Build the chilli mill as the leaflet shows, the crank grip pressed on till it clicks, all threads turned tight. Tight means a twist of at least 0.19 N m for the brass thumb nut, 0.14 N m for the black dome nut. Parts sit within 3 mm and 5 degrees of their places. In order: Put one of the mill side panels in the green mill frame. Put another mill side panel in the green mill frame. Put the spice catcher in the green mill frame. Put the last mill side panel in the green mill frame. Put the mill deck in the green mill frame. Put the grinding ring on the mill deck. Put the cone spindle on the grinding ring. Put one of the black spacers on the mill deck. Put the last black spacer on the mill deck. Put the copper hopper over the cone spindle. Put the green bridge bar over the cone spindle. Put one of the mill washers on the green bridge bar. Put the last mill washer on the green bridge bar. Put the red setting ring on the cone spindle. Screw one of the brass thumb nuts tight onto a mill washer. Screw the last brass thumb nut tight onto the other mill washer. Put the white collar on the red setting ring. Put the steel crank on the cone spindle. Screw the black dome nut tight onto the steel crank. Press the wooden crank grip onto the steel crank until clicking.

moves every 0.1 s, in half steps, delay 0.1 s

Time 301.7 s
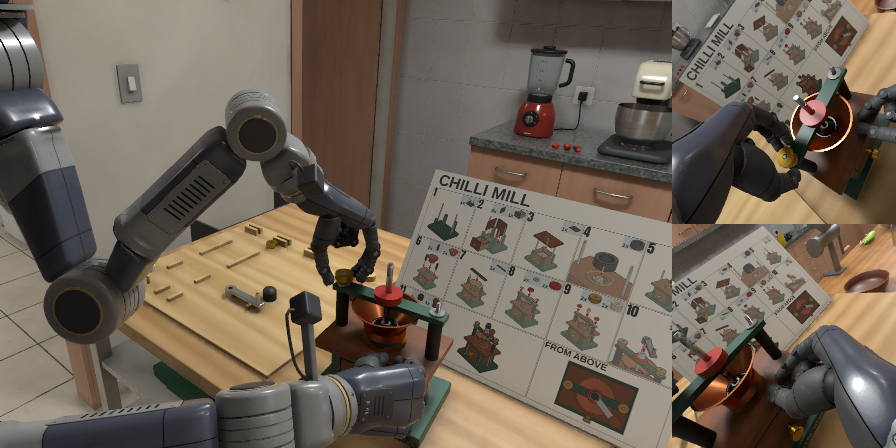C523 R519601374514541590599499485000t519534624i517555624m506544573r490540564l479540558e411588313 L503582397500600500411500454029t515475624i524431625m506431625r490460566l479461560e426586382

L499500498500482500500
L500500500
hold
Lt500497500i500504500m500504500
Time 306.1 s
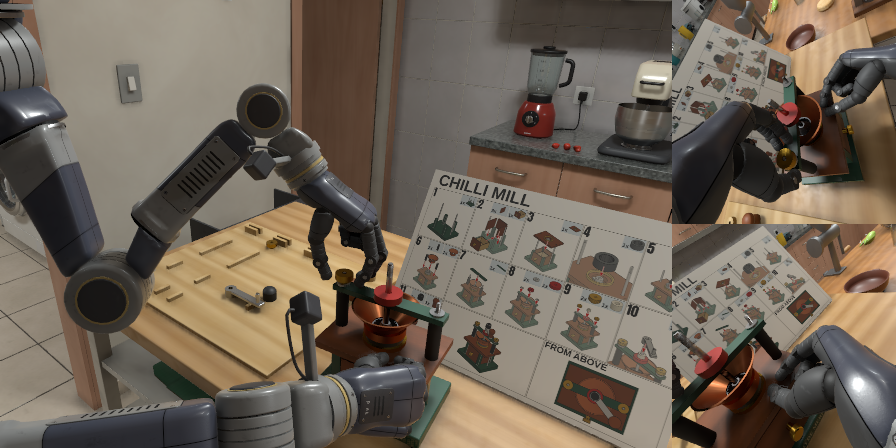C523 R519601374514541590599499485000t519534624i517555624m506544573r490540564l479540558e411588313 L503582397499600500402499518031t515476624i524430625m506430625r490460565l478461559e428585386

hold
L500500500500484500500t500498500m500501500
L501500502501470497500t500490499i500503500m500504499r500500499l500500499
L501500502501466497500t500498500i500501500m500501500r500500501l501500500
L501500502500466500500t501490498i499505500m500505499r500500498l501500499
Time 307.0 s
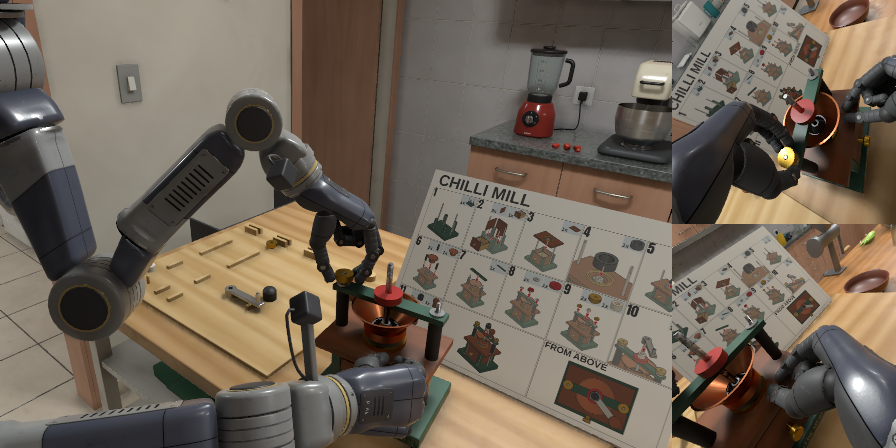C523 R519601374514541590599499485000t519534624i517555624m506544573r490540564l479540558e411588313 L503582397500600500402500480026t515473624i523432626m506432625r490460566l479461559e425586384

L501500502501466502500t500501500
L500500500500466500500t500499500
L500500500500466500500
L500500500500468500500
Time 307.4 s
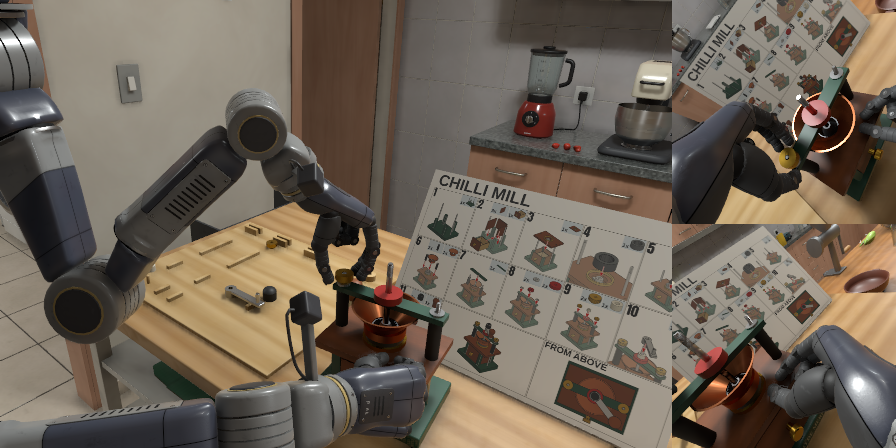C523 R519601374514541590599499485000t519534624i517555624m506544573r490540564l479540558e411588313 L503582398500600500411500455030t515476625i523431626m506432625r490460566l479461560e425586382

L500500500500480500500
hold
hold
L500502500t500495500i500505500m500504500
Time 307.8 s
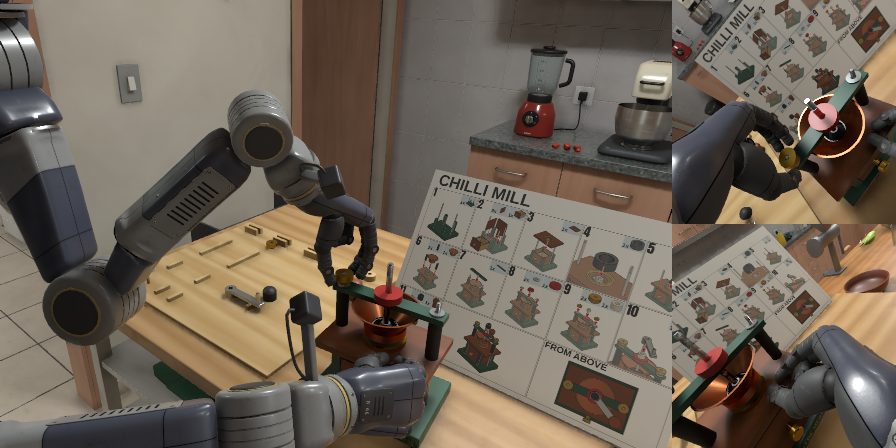C523 R519601374514541590599499485000t519534624i517555624m506544573r490540564l479540558e411588313 L503582398500600500419500441029t515475625i523431626m506432625r490460566l479461560e426585380

L500502500500502500500t500494500i500506500m500505500
L500502500501504502500i500506500m500505500
L498500501500508500500t500495500i500506500m500505500
L500500500500522500500t500500499i500502500m500505500
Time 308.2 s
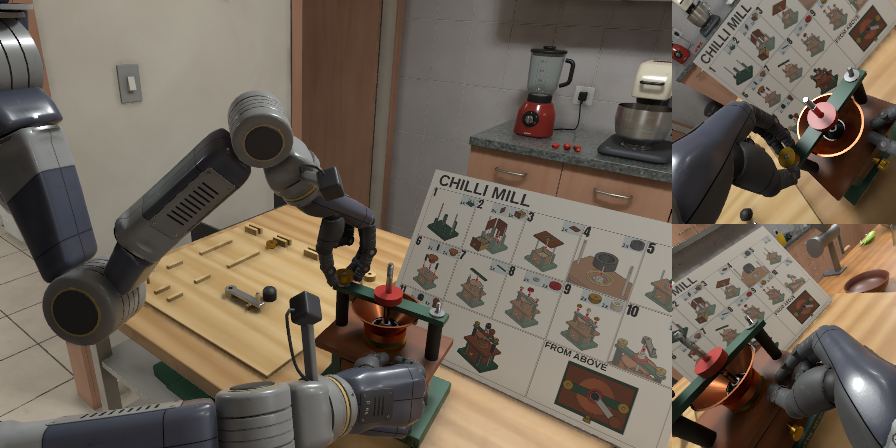C523 R519601374514541590599499485000t519534624i517555624m506544573r490540564l479540558e411588313 L503583398500600500418500442020t515471625i524436626m506436625r490460566l479461560e426585381

L501500502500536500500t500498499i500503499m500501499
L500500500500542500500t501486496i499509497m500505497r500500499l500500499
L499500498500544500500t502474491i498514495m500509495r500500497l500500497
L500500500500544500500t502470488i497516494m500512494l501500497e503500505
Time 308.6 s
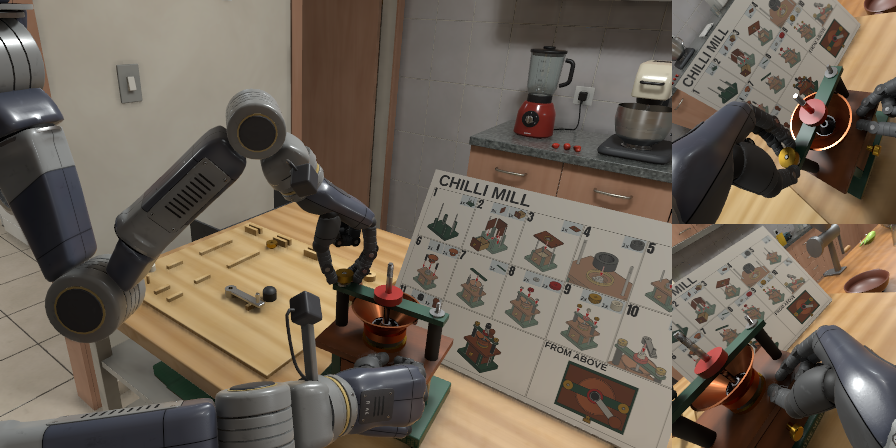C523 R519601374514541590599499485000t519534624i517555624m506544573r490540564l479540558e411588313 L503583398500600501406500467016t516470624i524438626m506439625r490460566l479461559e425586383

L500498500500544500500t502469487i497517493m500513494r500500497
L501498497500546500500t500468486i497519493m499513494r500500497l501499498
L501498497499542498500l500500498
L501498494499526498500t496469486r500500497l500500498
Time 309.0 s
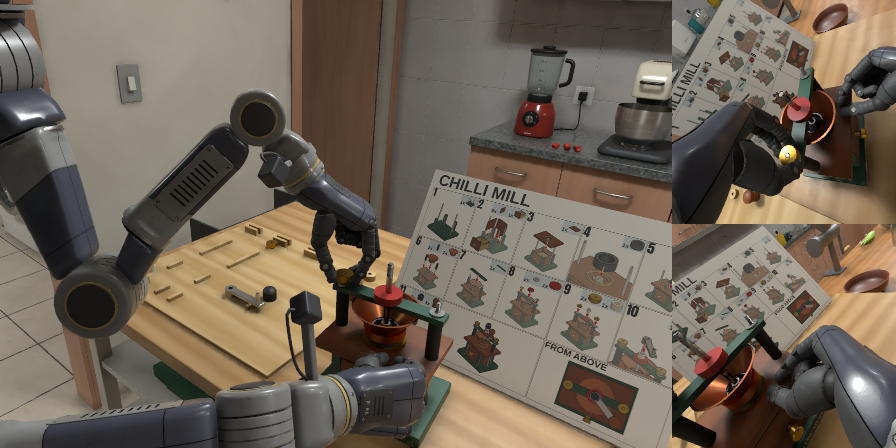C523 R519601374514541590599499485000t519534624i517555624m506544573r490540564l479540558e411588313 L503583398499600501400499496013t521468624i524438626m506441624r490460562l479461556e426586385

L502498496500510500500t494469486i496520492m501510495r500500497l500500498
hold
Lt493469486r500499497l500499498
L501500497500500500500
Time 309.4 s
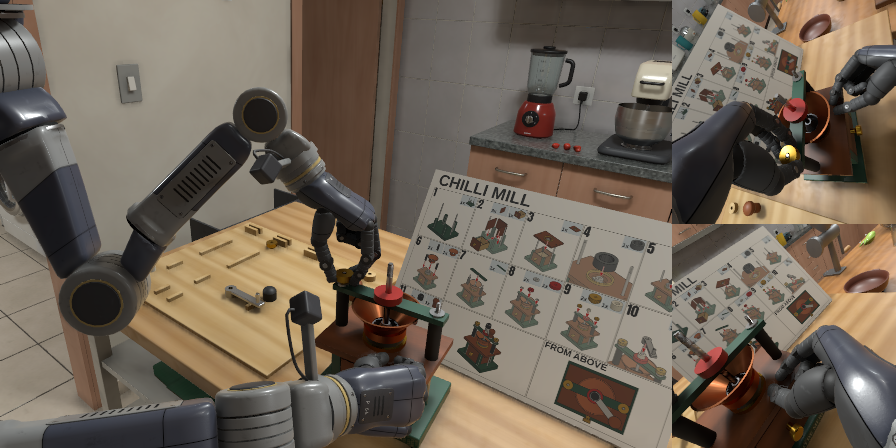C523 R519601374514541590599499485000t519534624i517555624m506544573r490540564l479540558e411588313 L503583398500600500400500507013t522467624i526438626m505442624r490460559l479460554e427586386

hold
Lt491469486r499499499l500499499
L501500497
Lt493473489i495516494m500508496r500499499
Lt496488497i498507498m500504499
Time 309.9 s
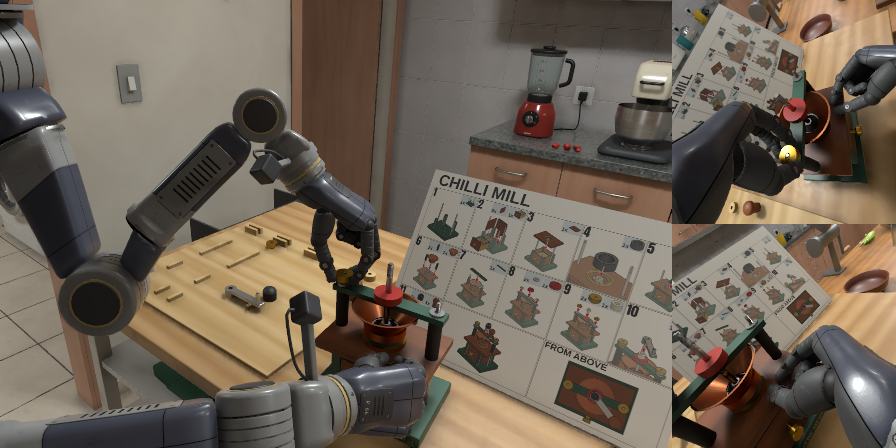C523 R519601374514541590599499485000t519534624i517555624m506544573r490540564l479540558e411588313 L503583398500600500400500507013t522468624i526438626m505442624r490459557l478459552e427586386

Lt501500500i501500500m500499500r501501500l500501501
Lt501502500i502498500m500498500
Lt500503500i501497500m500497500
Lt499503500i500496500m500497500
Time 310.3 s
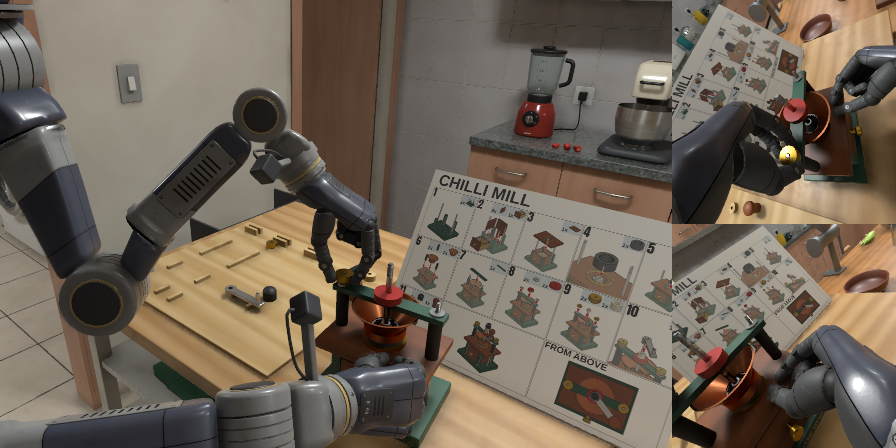C523 R519601374514541590599499485000t519534624i517555624m506544573r490540564l479540558e411588313 L503583398500600500400500507016t523470624i526436626m504440624r491459557l478459552e427586386

Lt496507500i499493500m501492500r500501502l501500502
Lt495505500i498495499m502492500r499499505l500500502
Lt495503500m501494501r499500505l501501505
Lt496501500i499500500m501498501
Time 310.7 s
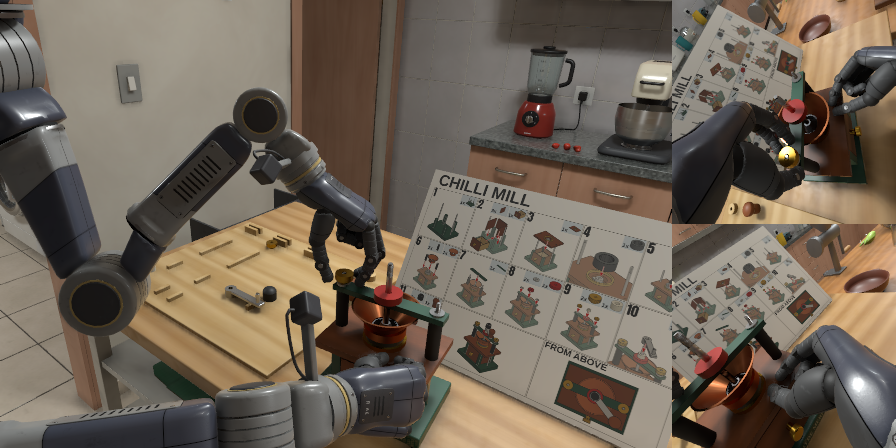C523 R519601374514541590599499485000t519534624i517555624m506544573r490540564l479540558e411588313 L503583398500600500400500508029t519476624i525430626m505432624r491460559l478460554e427586386

Lr500500502l501501504
Li499501500r500500502l500500502
Lr500500502l500500502
Lr500500502
Lr500500502
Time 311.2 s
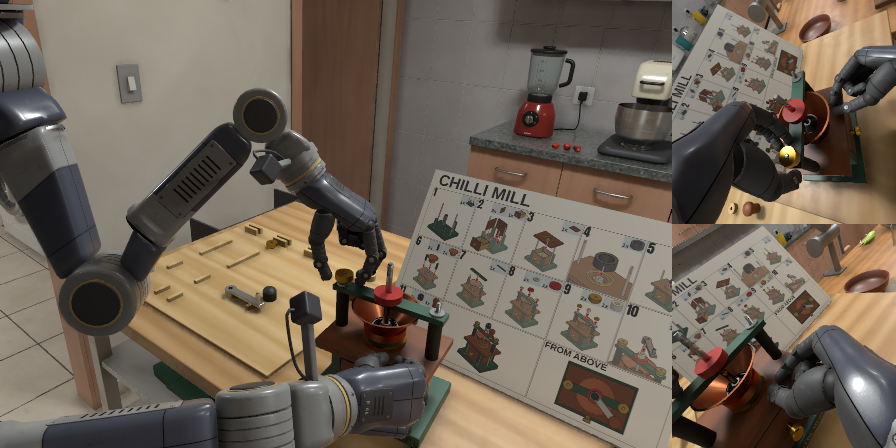C523 R519601374514541590599499485000t519534624i517555624m506544573r490540564l479540558e411588313 L503583398500600500400500507031t515477624i524431625m506430625r490460564l479461559e427586386

L500498500
L500480500500502500500
L500456500t500501500i500498500m500498500
L496458512500504500500
L492476529500506500500m500499500
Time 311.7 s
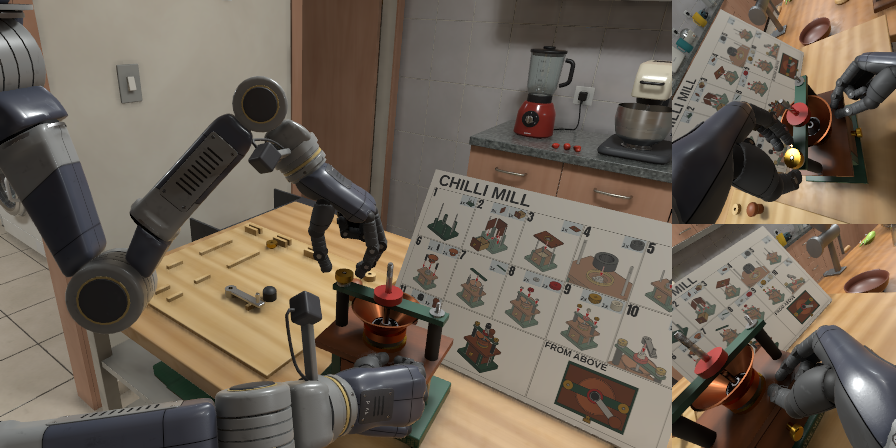C523 R519601374514541590599499485000t519534624i517555624m506544573r490540564l479540558e411588313 L503578398500600500400500508032t515477624i523430625m506430625r490460566l479461560e431584385

L485500549500510500500
L478516567500512500500
L473528582498512501500
L473532589498514501500
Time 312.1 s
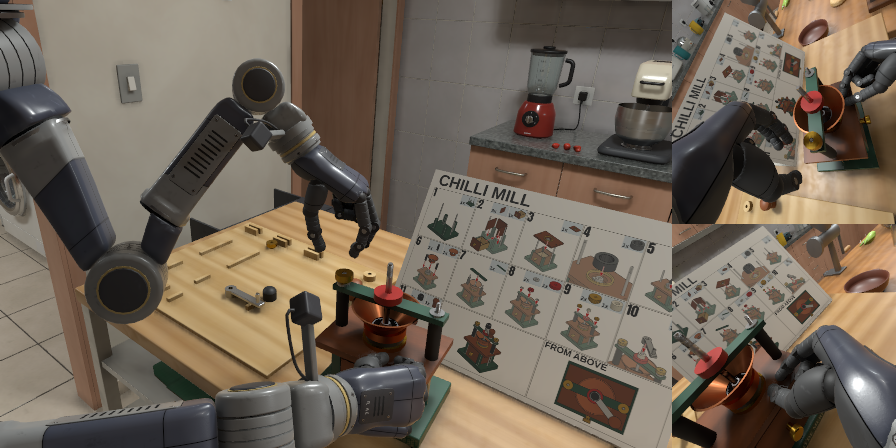C523 R519601374514541590599499485000t519534624i517555624m506544573r490540564l479540558e411588313 L500577408500600500401500515034t515477624i523429625m506429625r490460566l479461560e433583389

L472532592500514500500
L470530593502514499500
L469530592500516500500e509494534
L472530592501516502500
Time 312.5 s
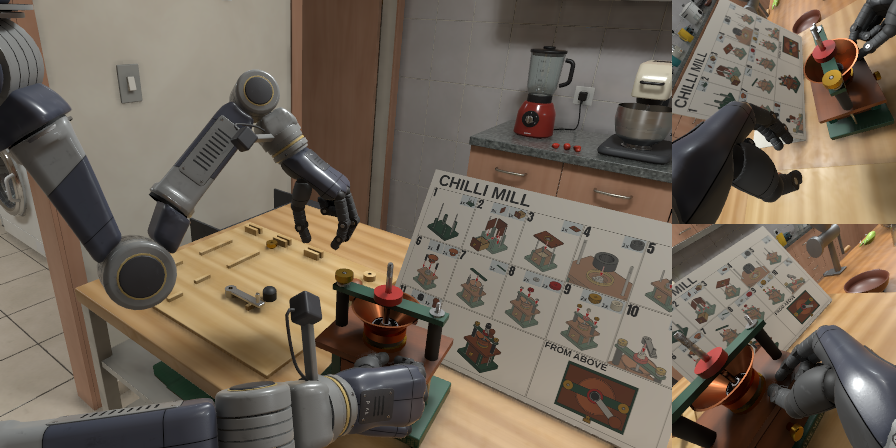C523 R519601374514541590599499485000t519534624i517555624m506544573r490540564l479540558e411588313 L494584428500600500403500526034t515477624i523429625m506429625r490460566l479461560e432584397

L472532592503514501500
L472532592502514499500
L471530591500516500500
L469530592500514500500
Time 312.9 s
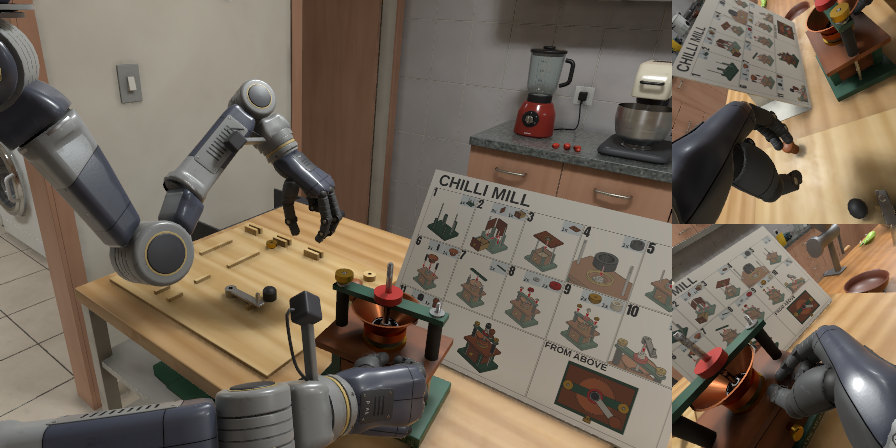C523 R519601374514541590599499485000t519534624i517555624m506544573r490540564l479540558e411588313 L488590447500600500407500536034t515477624i523429625m506429625r490460566l479461560e435581407

L469530592502514499500
L472530592503514501500
L472530592501514502500
L471530591500516500500
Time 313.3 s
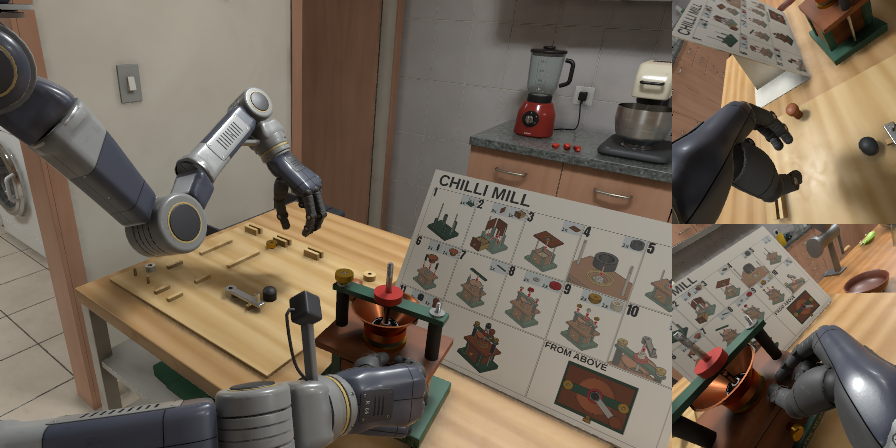C523 R519601374514541590599499485000t519534624i517555624m506544573r490540564l479540558e411588313 L481597467500600499411500546034t515477624i523429625m506429625r490460566l479461560e436576421

L471530591502516499500
L473530589503514501500
L474528584503512501500
L476526576500512500500
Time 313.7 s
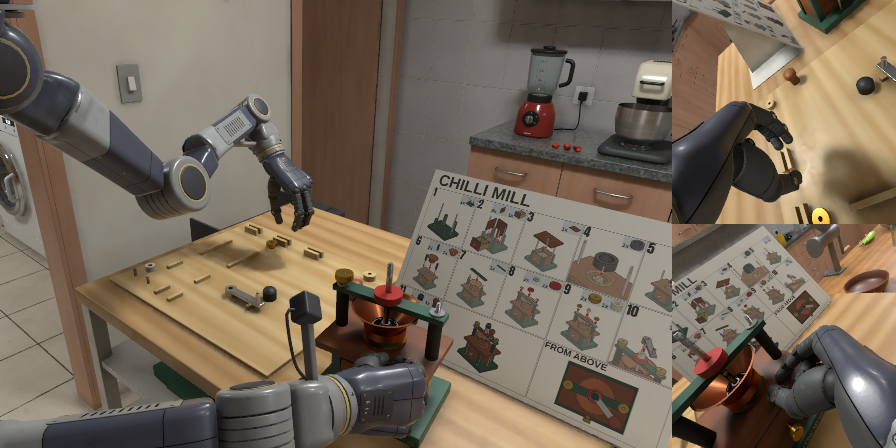C523 R519601374514541590599499485000t519534624i517555624m506544573r490540564l479540558e411588313 L474605491500600500418500557034t515477624i523429625m506429625r490460566l479461560e433567439

L482522563500512500500
L485516549502508499500
L491510527502504499500
L497504507500502500500
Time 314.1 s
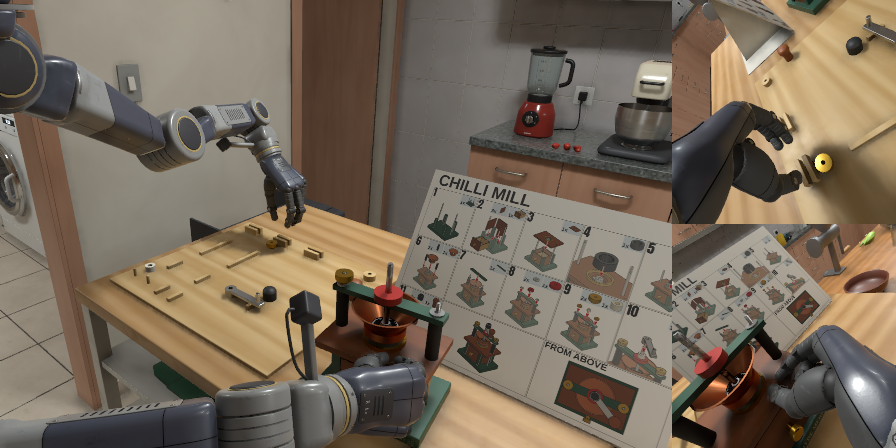C523 R519601374514541590599499485000t519534624i517555624m506544573r490540564l479540558e411588313 L469610506500600500423500564034t515477624i523429625m506429625r490460566l479461560e428552455

hold
hold
hold
hold
hold
